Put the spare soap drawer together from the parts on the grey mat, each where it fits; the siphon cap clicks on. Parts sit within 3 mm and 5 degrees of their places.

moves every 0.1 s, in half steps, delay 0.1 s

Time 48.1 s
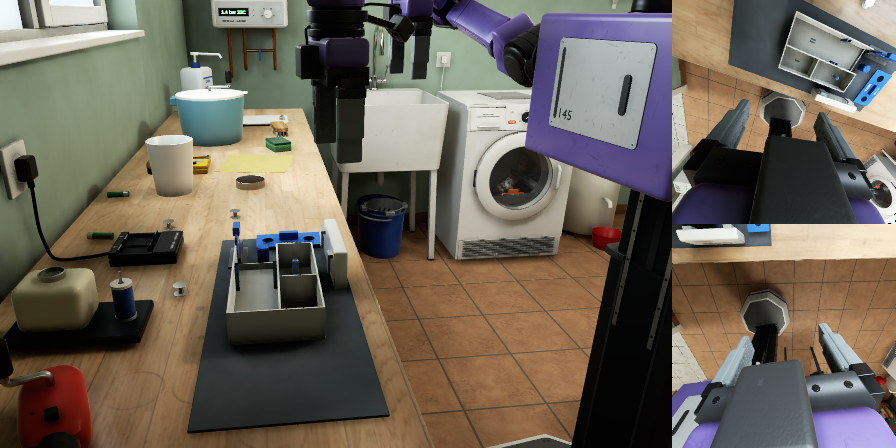C522 R531528513500600500472500596094e561495589 L498540416500600500472500596094e580468408

hold
B501500504
B502500516
B504500533
R498500496 L500500494 B505500549
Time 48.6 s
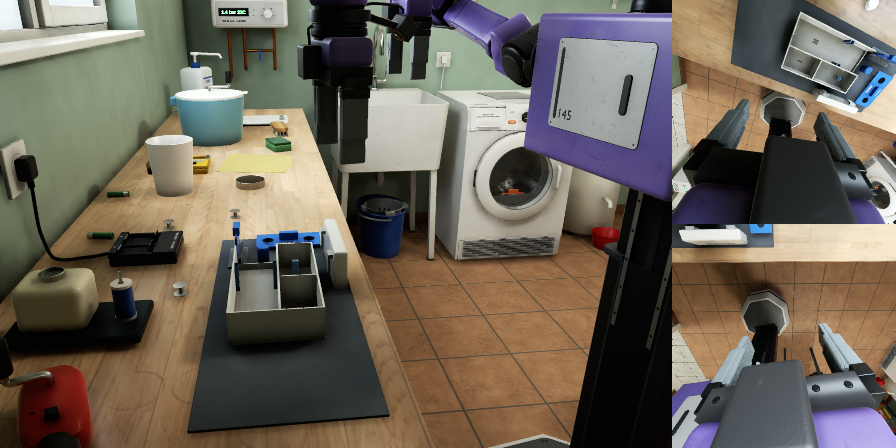C522 R529528509500600499468500595094e556495585 L500540411500600500468500595094e582468406

B507500561
L501502493 B508501570
R501500496 L503500497 B509501575
B508501575
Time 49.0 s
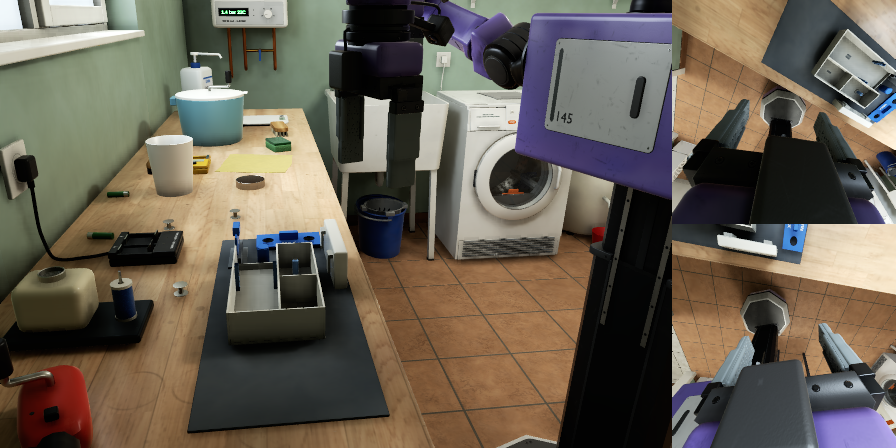C522 R521528487500600500451500587094e533495568 L512541385500600500450500587094e593468396

B508501571
B507501563
B506500552
B504500538
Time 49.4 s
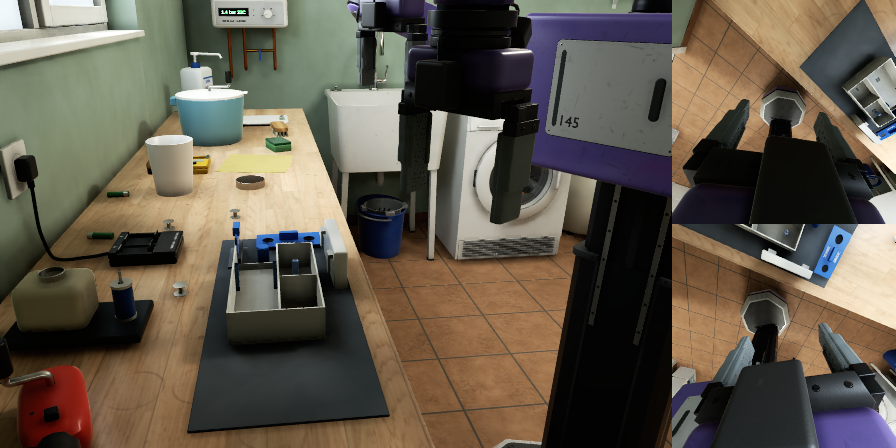C522 R518528466500600500435500576094e515495547 L528541363500600500435500576094e606468390

B503500522
R500498506 L499498504
L496498505
hold
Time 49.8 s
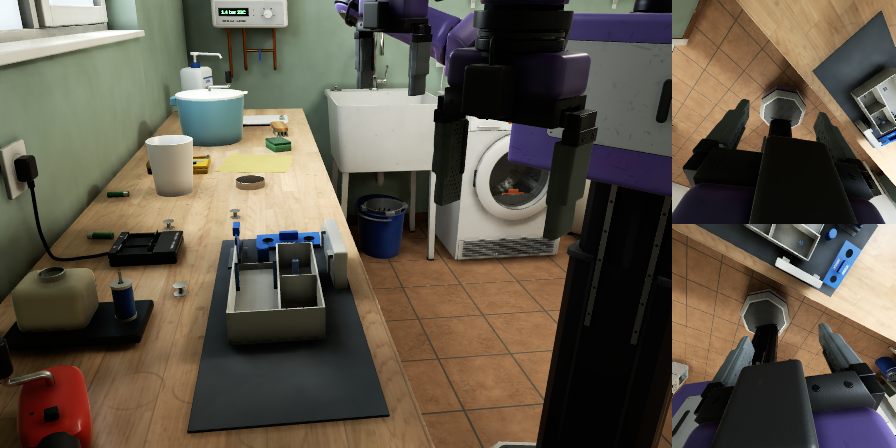C522 R518528461500600500432500574094e512495542 L532540359500600500432500574094e609468389

R500500503 L499500502
hold
hold
hold
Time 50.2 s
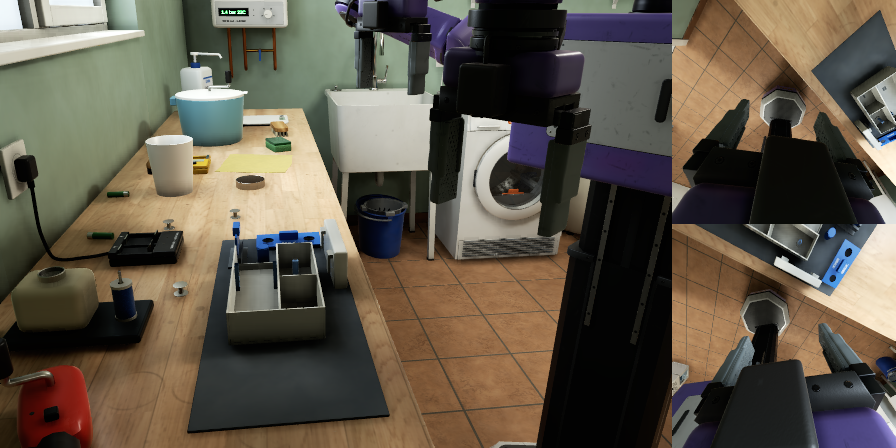C522 R518528462500600500433500574094e512495543 L531540360500600500433500574094e608468389

hold
R483508504500496500460
R464518506500492500460
R431536510500478500460
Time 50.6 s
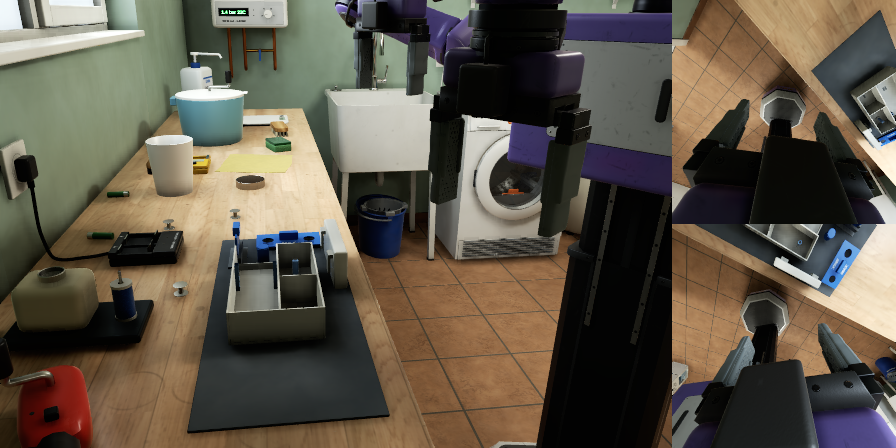C522 R516529462500600500431500573062e512496543 L531540360500600500433500574094e608468389

R405552513500466500472
R385566518500456500500
R374576522500450500500
R373584523500446500500
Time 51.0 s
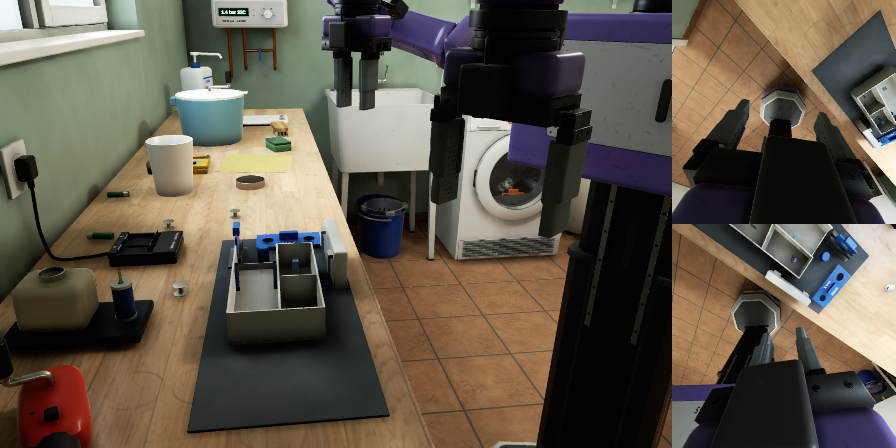C522 R501538465501600499418501558034e511504545 L531540360500600500432500574094e608468389

R373588523500446503500
R375592520500446503500
R378596520500446503500
R382600518499444502500
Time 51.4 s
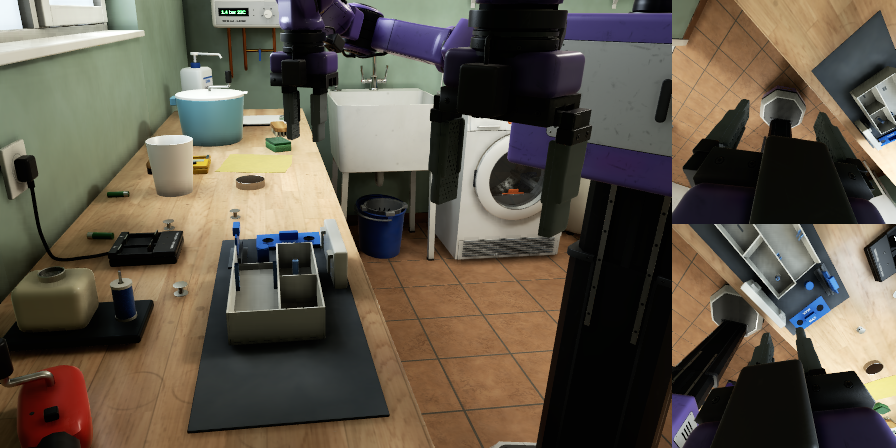C522 R481552468501600500405501532034e510509546 L531540360500600500432500574094e608468389

R385606518499444502500
R391610517499444502500
R398612515500448503500
R415602514499456504500
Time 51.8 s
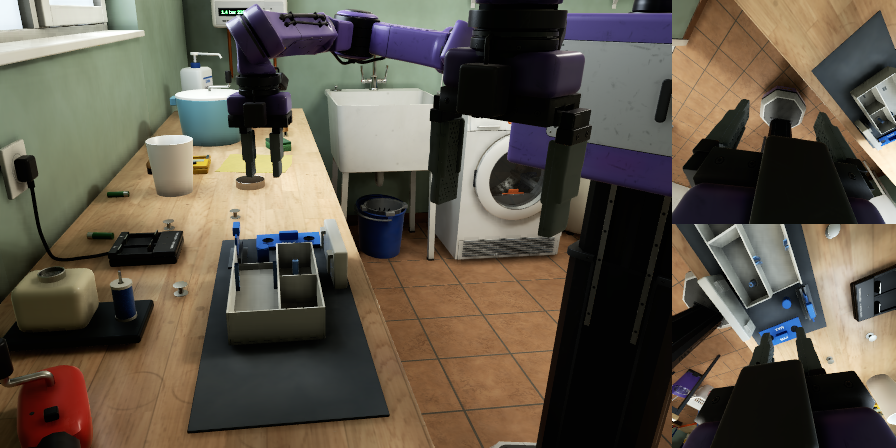C522 R464568471502600500400502503034e507511543 L531540360500600500432500574094e608468389

R430588511499468504500
R454564508497480503500
R471540504499490502500
hold
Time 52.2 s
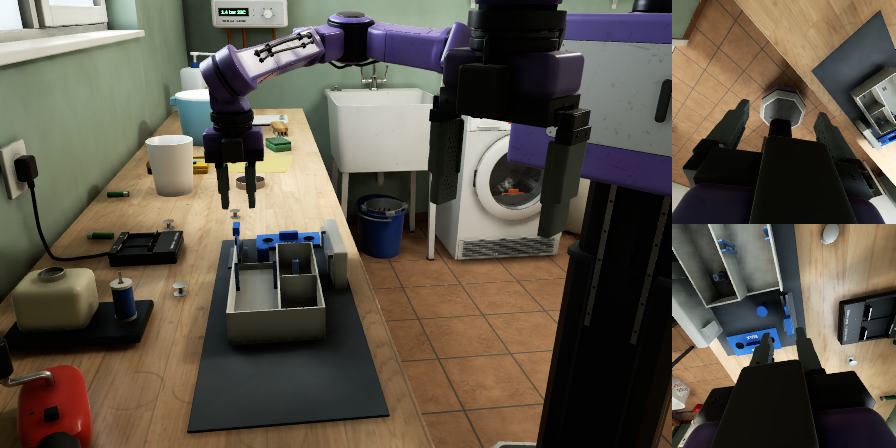C522 R455580473501600500401501489034e505513539 L531540360500600500432500574094e608468389

hold
R498502499
hold
hold
R500512500e500510503
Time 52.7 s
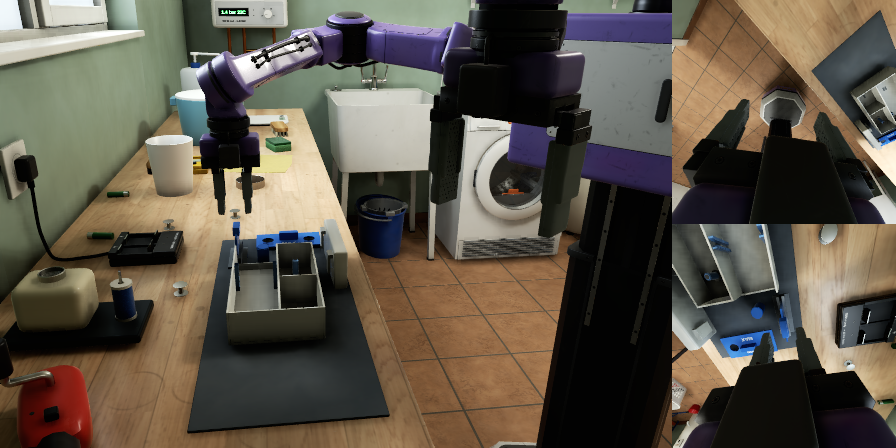C522 R454581473500600500401500488034e505513539 L531540360500600500432500574094e608468389

R500526500
R500546500
R500556500
R500550500
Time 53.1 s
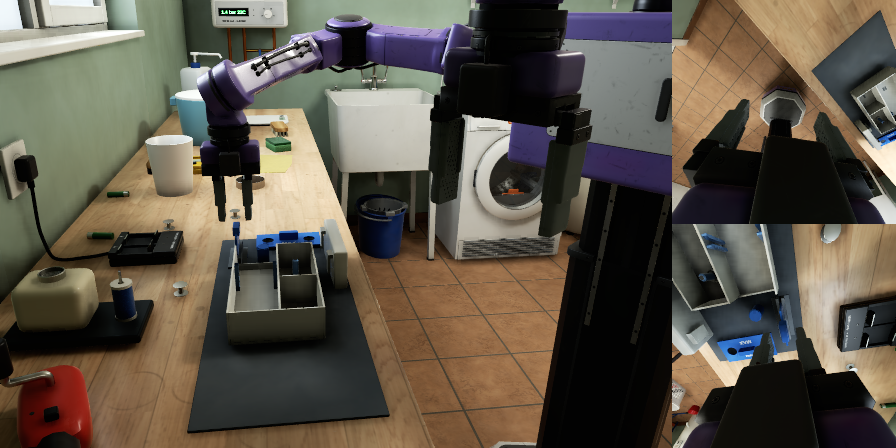C522 R454587473501600500401500488034e504514538 L531540360500600500432500574094e608468389

R500536500
hold
R501508498500500503500
hold
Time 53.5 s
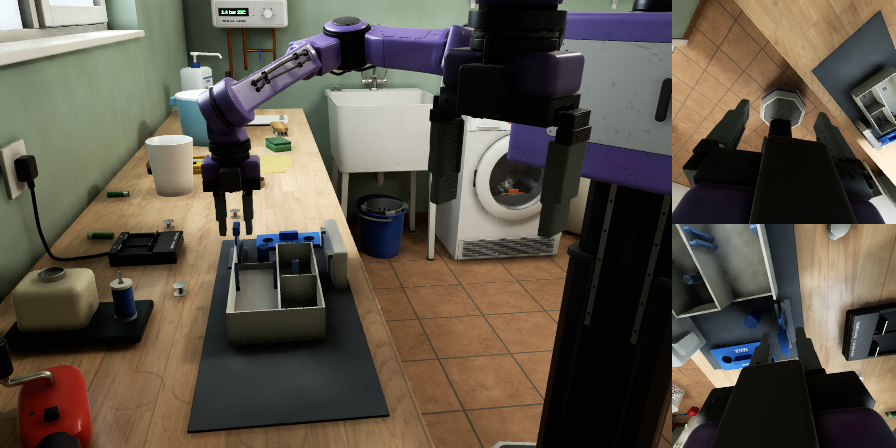C522 R454591473500600500401500488034e504515537 L531540360500600500432500574094e608468389

hold
R500500500500500500500
hold
hold
R502500501500500500466
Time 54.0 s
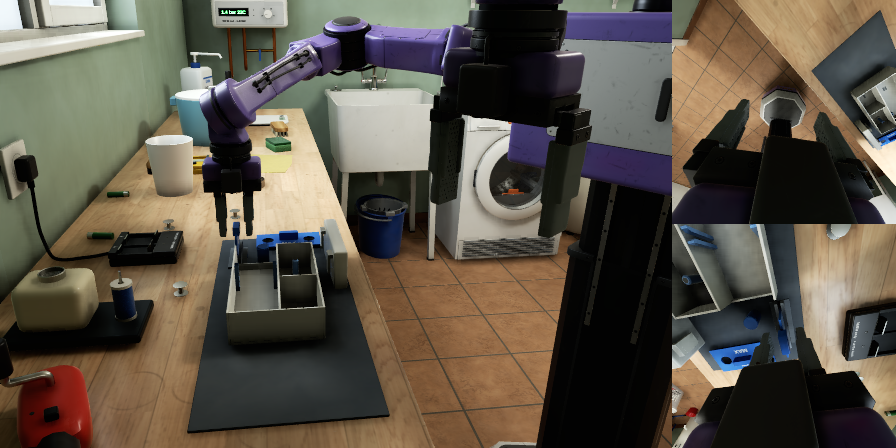C522 R454592473500600500401500488034e504515537 L531540360500600500432500574094e608468389

hold
hold
hold
R500496500
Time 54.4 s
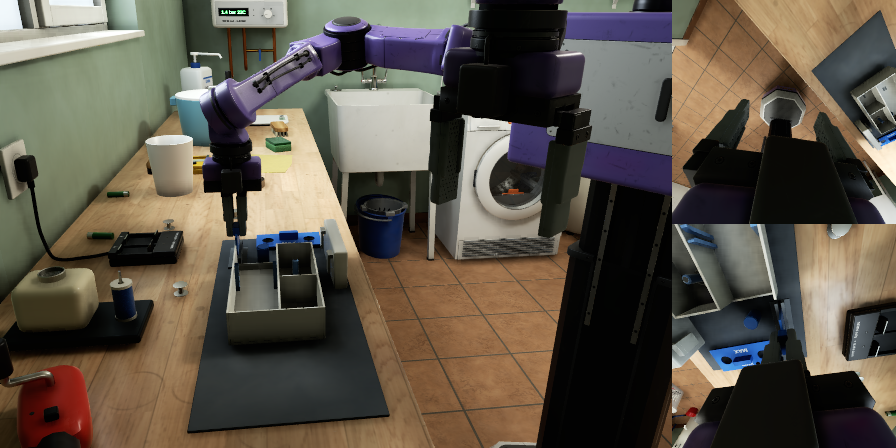C522 R454592473500600500401500488011e504515537 L531540360500600500432500574094e608468389

R500480500
R501462498500502500500
R501448496498514499500
R504446493497528500500
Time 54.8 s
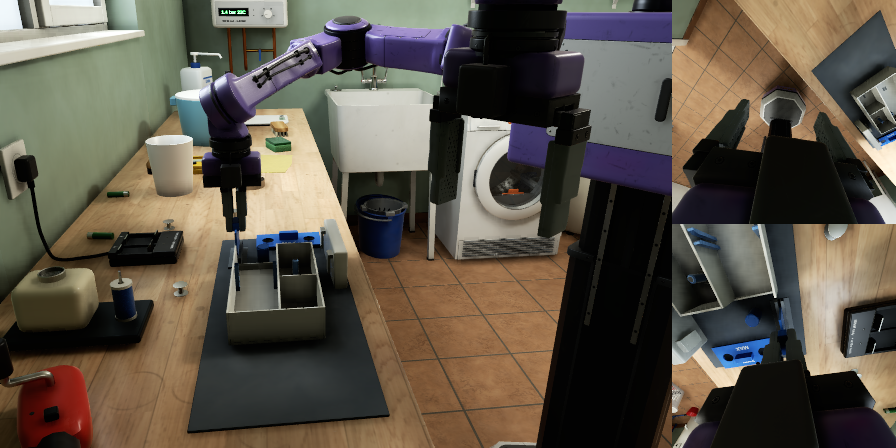C522 R454587473500600500401500490011e504514538 L531540360500600500432500574094e608468389

R506450487497540500500
R508460481497546500500
R512468476497550500500
R513474472497552500500
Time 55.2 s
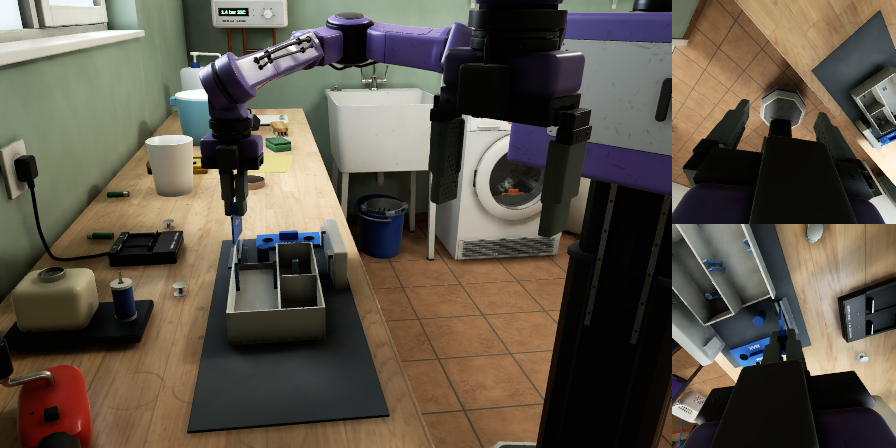C522 R455580470499600498401499513011e505512538 L531540360500600500432500574094e608468389

R515480470497552500500
R514482468496552502500
R516486466494552500500
R517488465496552502500e496494489
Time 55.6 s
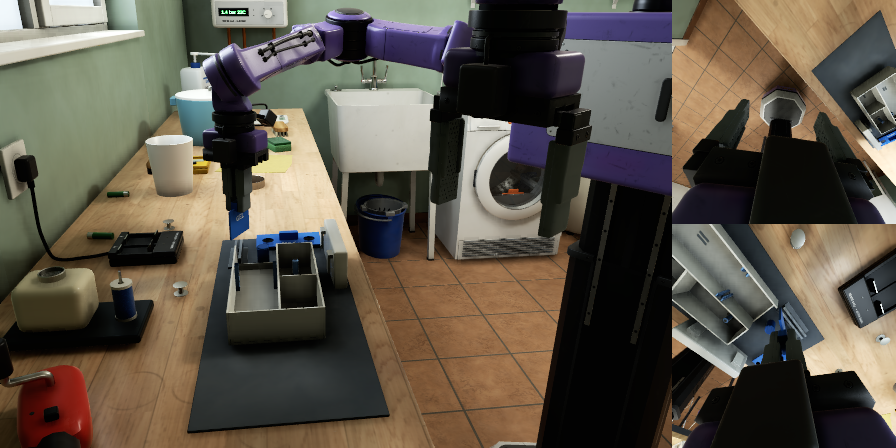C522 R457577466498600496408499540011e504510537 L531540360500600500432500574094e608468389

R517490465496552502500e496494489
R517492465496552502500e495494485
R517494465496552502500e495492485
R517496465496552502500
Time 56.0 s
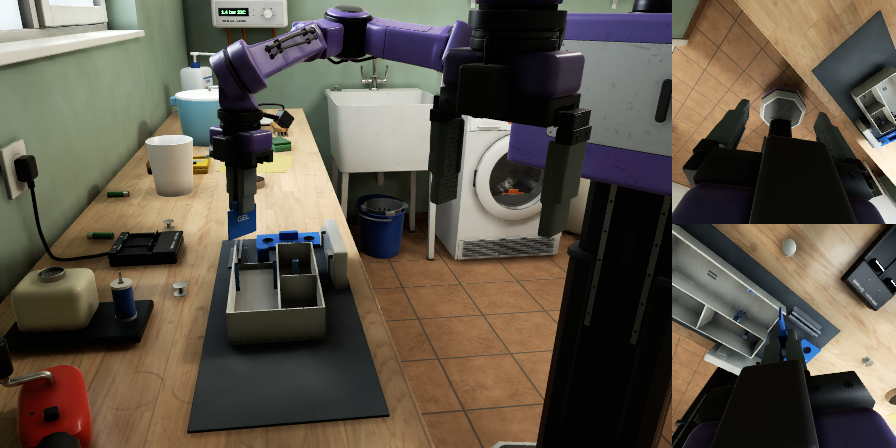C522 R460576460496600495423500564011e503509535 L531540360500600500432500574094e608468389

R517498465497552503500
R517498465497552503500
R515498463497552503500
R515500463497550503500
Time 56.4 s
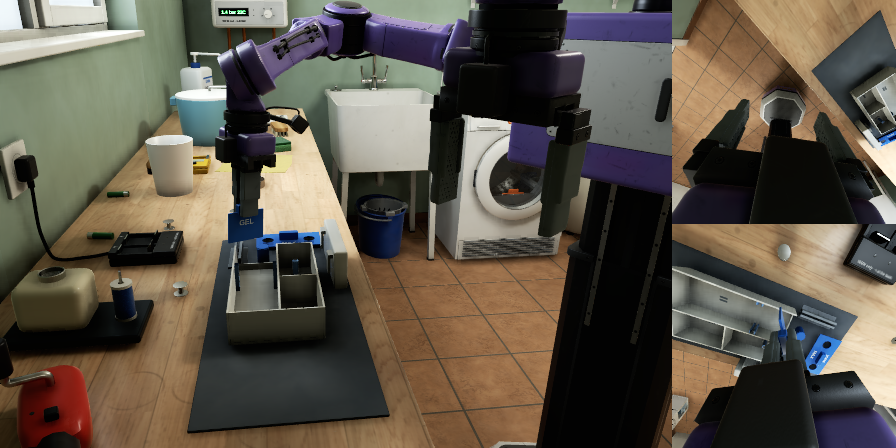C522 R462576454493600496444500583011e502507531 L531540360500600500432500574094e608468389

R515500463497550503500
R517502465499552504500
R517502467499552504500
R517502467499550504500e495488469
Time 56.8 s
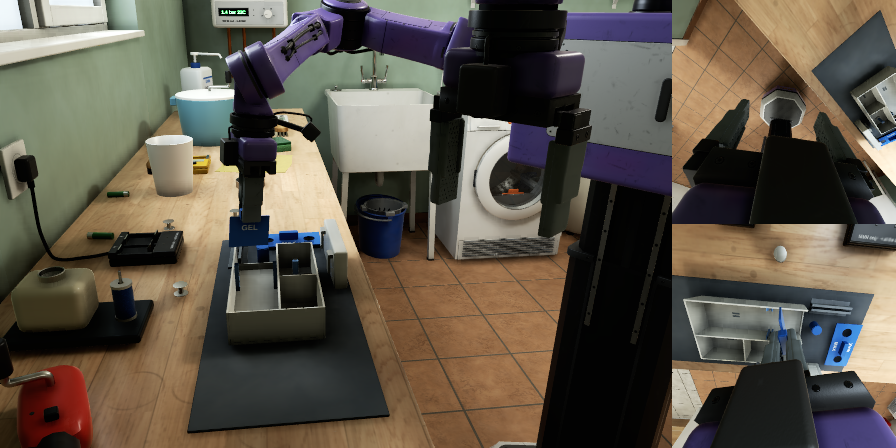C522 R465576449490599497469500595011e501504526 L531540360500600500432500574094e608468389

R515502470497540503500
R513504472499528502500
R511504478
R509502484
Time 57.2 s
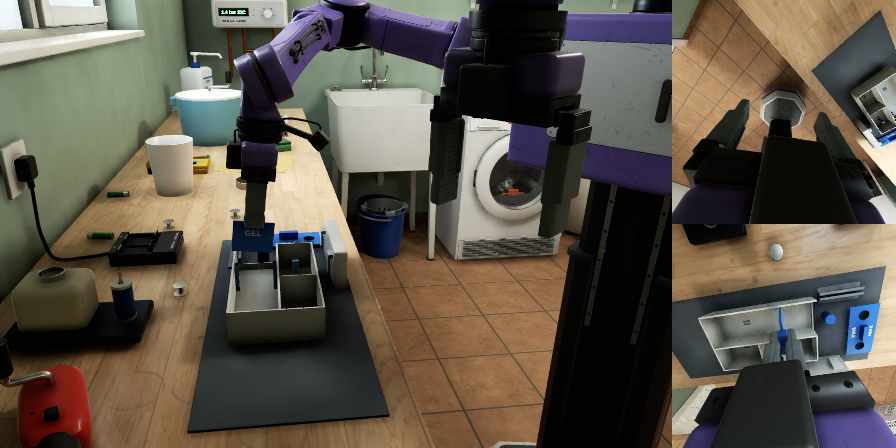C522 R467577444488599499487500599011e500503522 L531540360500600500432500574094e608468389

hold
hold
R501500498
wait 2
R500502500
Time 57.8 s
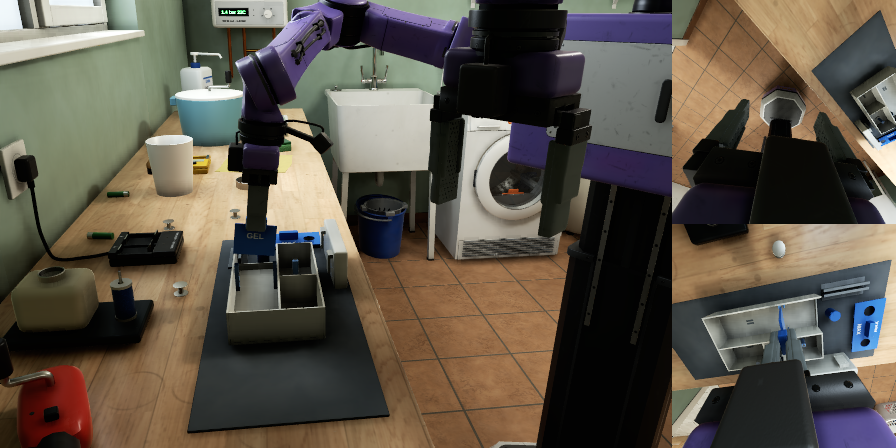C522 R467577443488599499488500599011e500503521 L531540360500600500432500574094e608468389

R500508500
R504520501502502501500
R504532501500502500500
R500540500502500488500
R493544499504500477500
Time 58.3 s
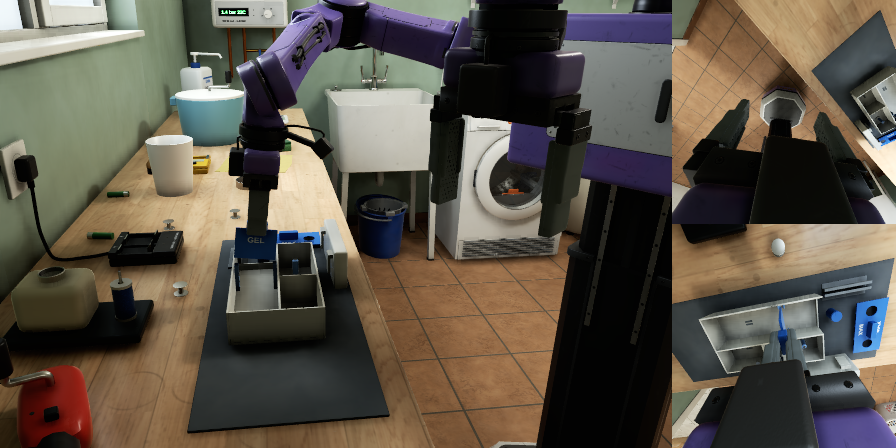C522 R468580443488599499488500599011e500503520 L531540360500600500432500574094e608468389

R491548498502500476500
R493552499
R498548499
R500538500
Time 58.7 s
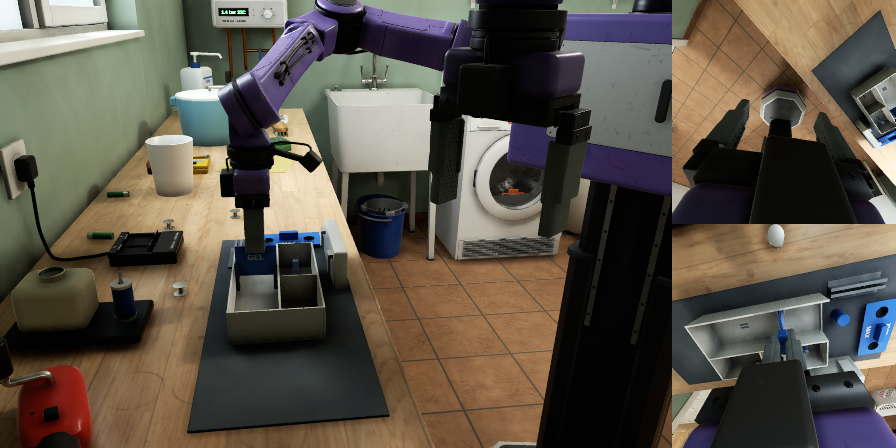C522 R466588443500600500488500599011e499506516 L531541360500600500432500574094e608468389

R502524501
hold
R500504500
hold
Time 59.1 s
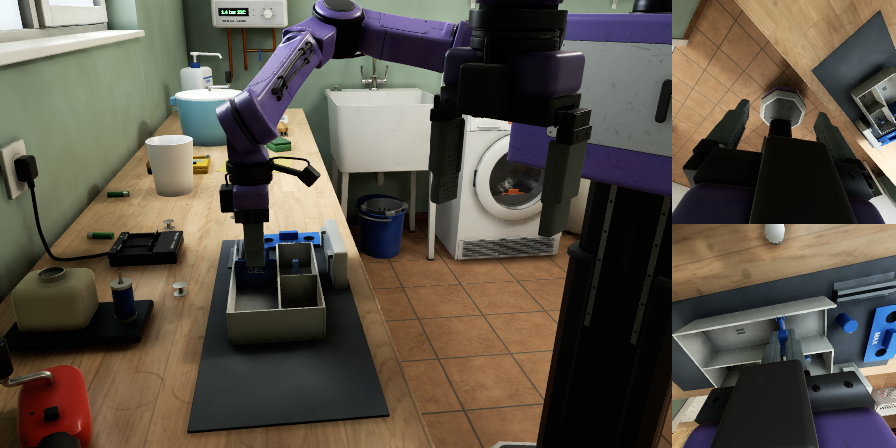C522 R467592443500600500488500599011e498507515 L531540360500600500432500574094e608468389

hold
R500500500500500500523
hold
hold
R500500500
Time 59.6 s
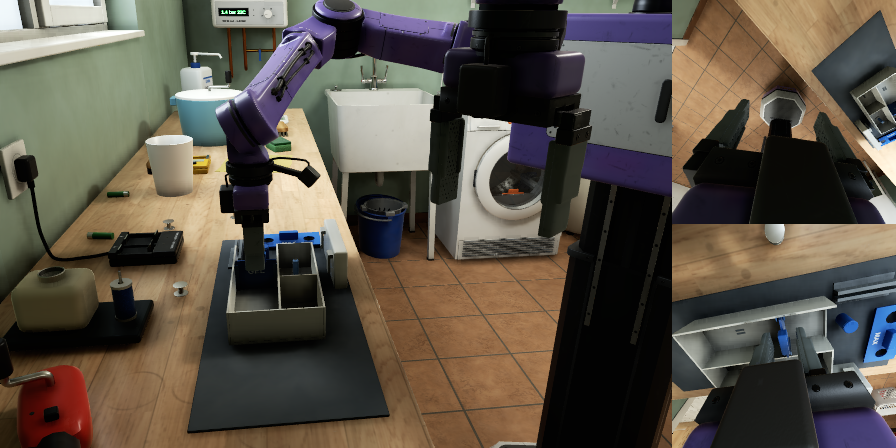C522 R467592443500600500488500599034e498507515 L531540360500600500432500574094e608468389

R500490500e499504502
R500476500e502496510
R500462516e505492525
R499456544e510494553
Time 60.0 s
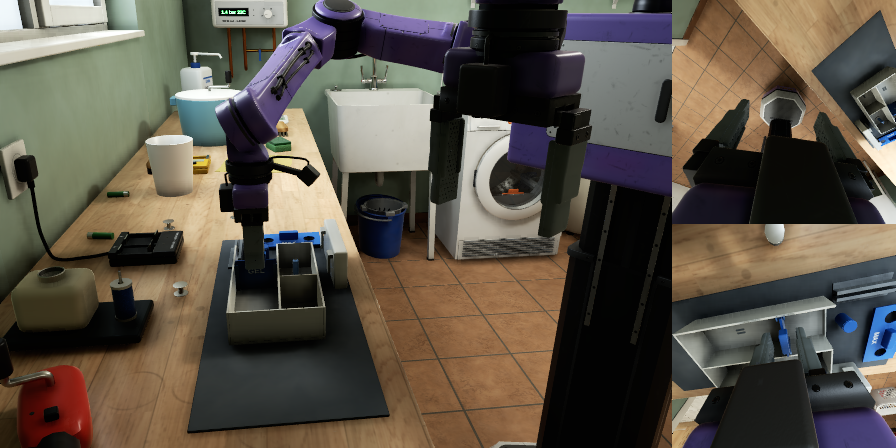C522 R466590443500600500488500599034e498507516 L531540360500600500432500574094e608468389

R498466580
R496484610
R498502617
R499512604
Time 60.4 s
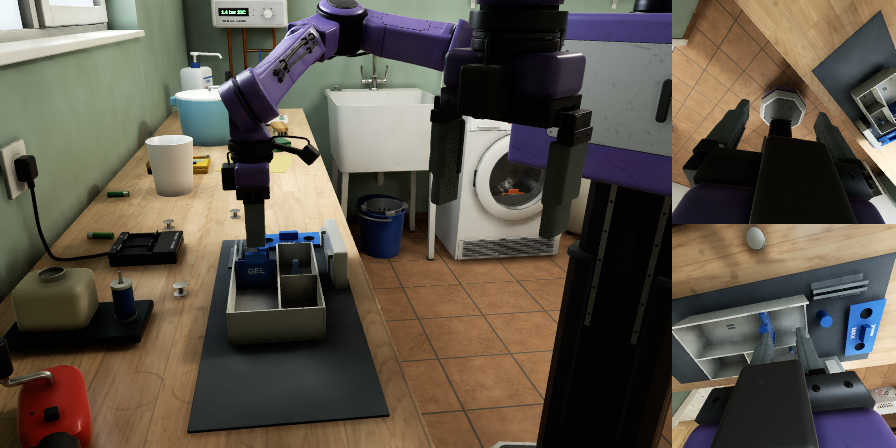C522 R466585455499600500488500599034e502508530 L531540360500600500432500574094e608468389

R499514578
R500512550
R501508527
R500504513
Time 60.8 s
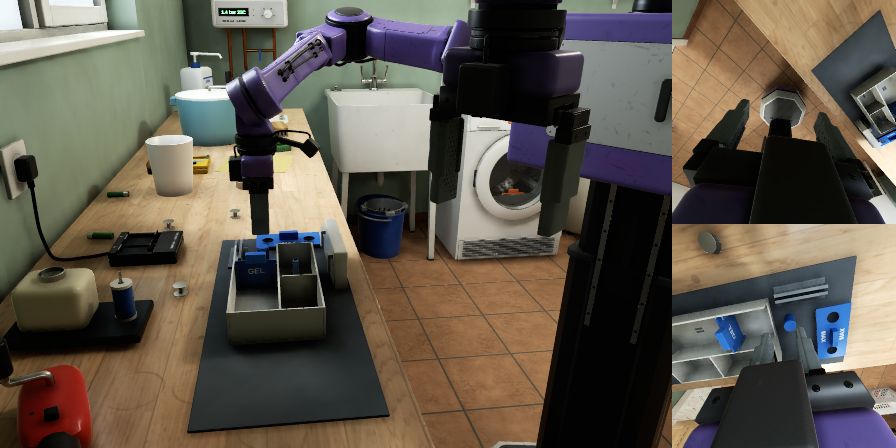C522 R466587467500600500488500599034e505511539 L531540360500600500432500574094e608468389

hold
hold
hold
hold
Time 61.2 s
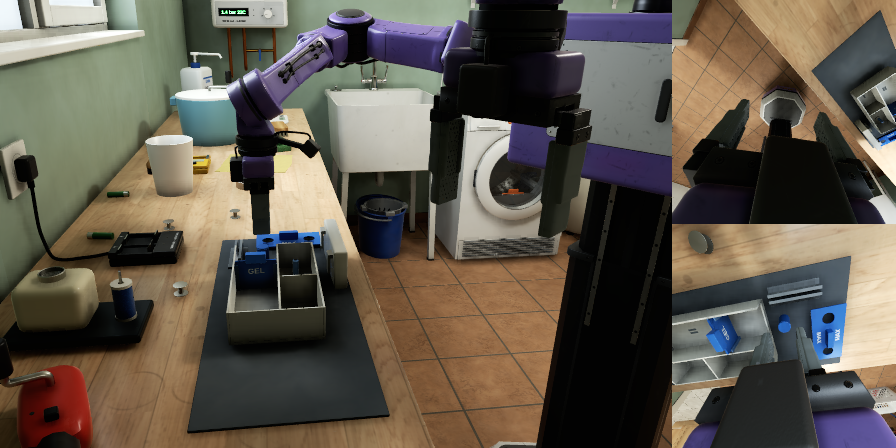C522 R466587468500600500488500599034e505512539 L531540360500600500432500574094e608468389

R500516500500500500493
R500534500
R502558501
R503570500
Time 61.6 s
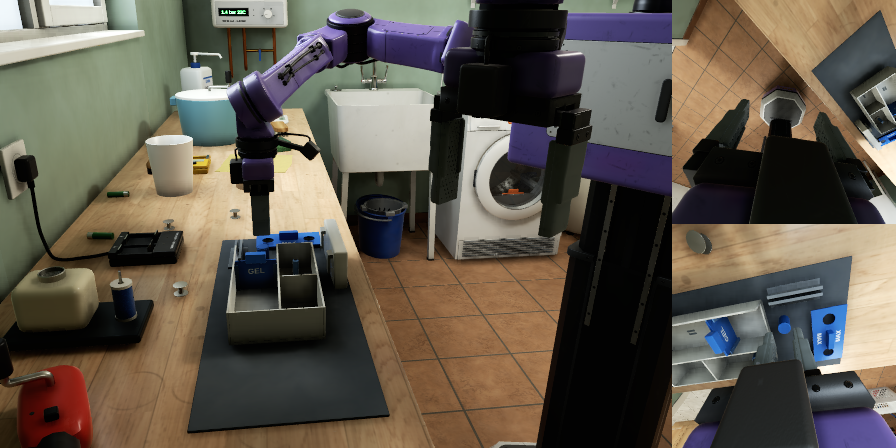C522 R466590468500600500488500599027e505512538 L531540360500600500432500574094e608468389

R500562500
R500546500
R500524500
hold
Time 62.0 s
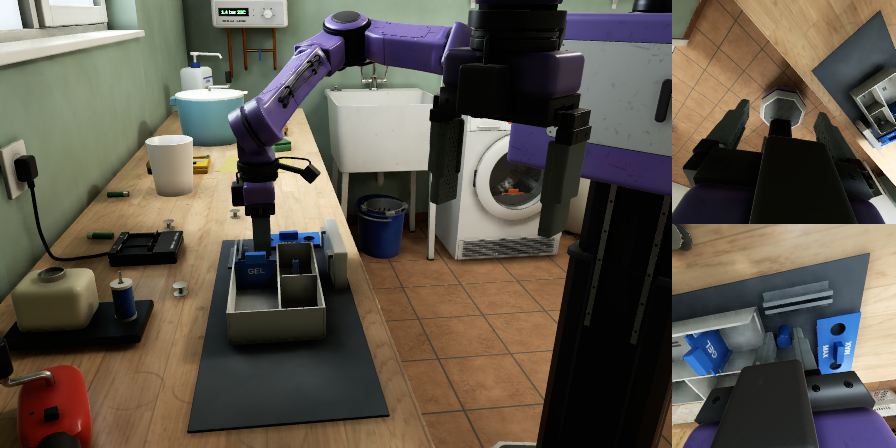C522 R466599468500600500488500599027e504513536 L531540360500600500432500574094e608468389

hold
hold
hold
R500500500500500500473
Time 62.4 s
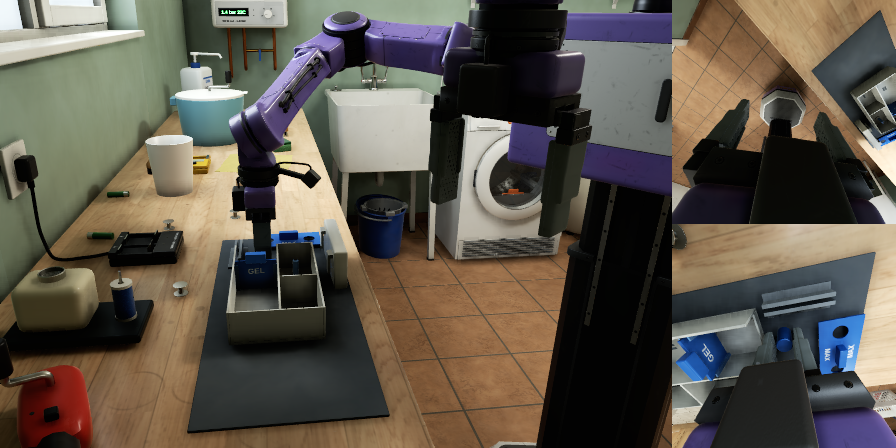C522 R466600468500600500488500599027e504513536 L531540360500600500432500574094e608468389

hold
hold
hold
R500488500
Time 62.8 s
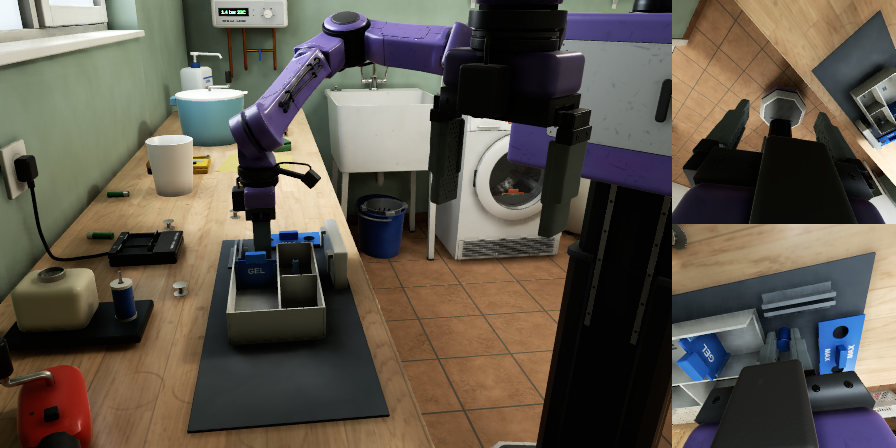C522 R466600468500600500488500599020e504513536 L531540360500600500432500574094e608468389

R500470500e505502512
R509440492
R525412477
R546408455
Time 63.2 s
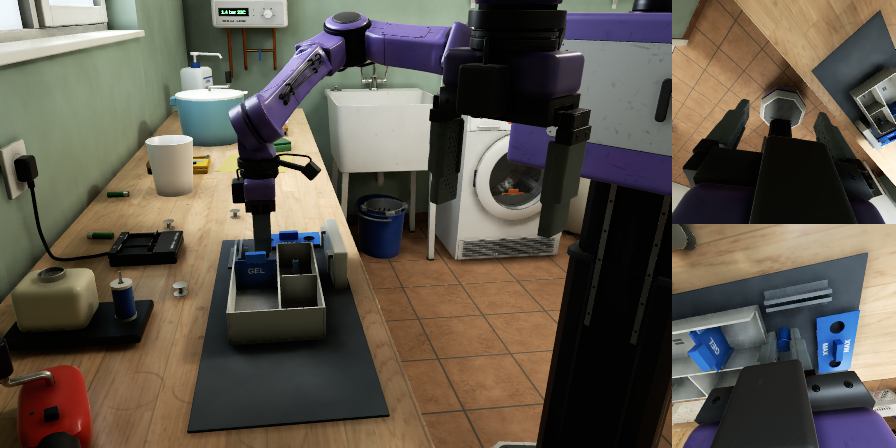C522 R467593467500600500488500599020e505513538 L531540360500600500432500574094e608468389

R570428433
R576458426
R568486435500500500500
R550500453
